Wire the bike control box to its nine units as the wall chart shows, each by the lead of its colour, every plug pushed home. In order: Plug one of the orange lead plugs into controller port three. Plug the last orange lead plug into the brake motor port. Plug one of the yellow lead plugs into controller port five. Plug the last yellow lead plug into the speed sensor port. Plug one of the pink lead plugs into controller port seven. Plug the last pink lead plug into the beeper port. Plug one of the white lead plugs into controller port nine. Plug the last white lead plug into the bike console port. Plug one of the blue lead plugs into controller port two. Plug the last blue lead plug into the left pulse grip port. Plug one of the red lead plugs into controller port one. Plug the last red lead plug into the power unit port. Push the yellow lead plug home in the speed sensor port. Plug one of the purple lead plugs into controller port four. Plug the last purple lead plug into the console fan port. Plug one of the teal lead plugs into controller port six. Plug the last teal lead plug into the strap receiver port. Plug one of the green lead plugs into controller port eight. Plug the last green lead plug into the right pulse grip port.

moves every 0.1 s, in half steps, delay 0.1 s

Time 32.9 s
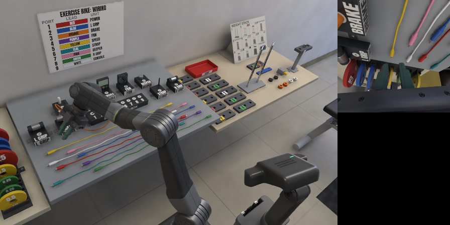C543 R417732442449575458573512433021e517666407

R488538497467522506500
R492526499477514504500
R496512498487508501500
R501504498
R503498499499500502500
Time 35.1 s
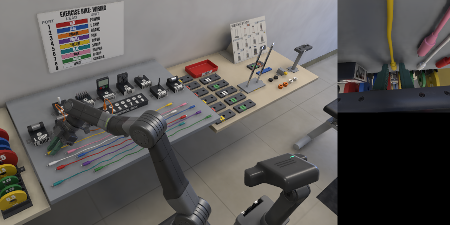C543 R406746434444568453564500423020e509671409

hold
hold
hold
hold
R502492501502498501500
R503482503506496500500
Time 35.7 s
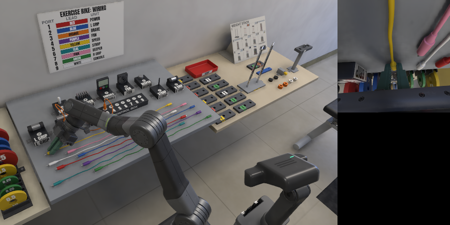C543 R406746434444568453564500423010e509671409

R505470509516490498500
R507460514526482495500
R510454519535476495500
R511450522541472495500
R510450523543470496500
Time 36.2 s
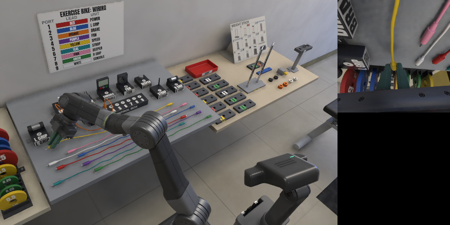C543 R407738438451578460574512434010e509670407

R511450526543472496500
R517448528543472494500
R525444530543472494500
R546436536541472495500
R567430542538474496500
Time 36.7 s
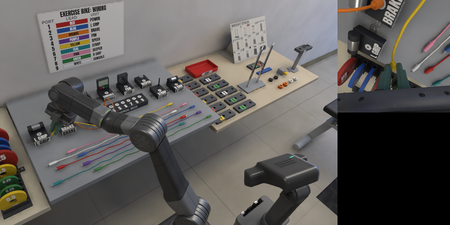C543 R411724445464592484589529466011e510669403

R583426551536476495500
R590430554537476494500
R595448565536474495500
R598468572536474495500
R599484579537476494500
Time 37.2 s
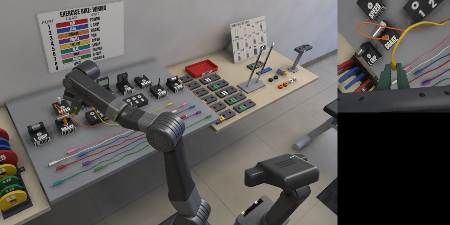C543 R433706460468594509595532501011e525661399

R600492582539476494500
R600496584538476496500
R596498582538476496500
R583514582537476494500
R566532581535476495500
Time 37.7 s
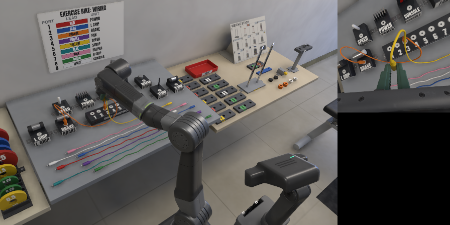C543 R460704483466588535592522534011e541656395

R541558579534478497500
R518580577531482498500
R504586569527484498500
R500578558520486498500
R496560542513492499500
